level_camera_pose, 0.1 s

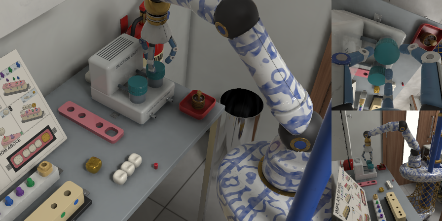R -4 876 1137, -1 100 0, 68 1 -74, 59, tips 0 -37 146, 35 16 147, -29 23 146. Base. Camera 1024, 2 69 72, 100 -3 0
R499719534499600500568501426059t500500500i500500500m500500500 B500500500

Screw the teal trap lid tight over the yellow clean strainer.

R504711530499600499576500435086t500484500i512511500m484505500
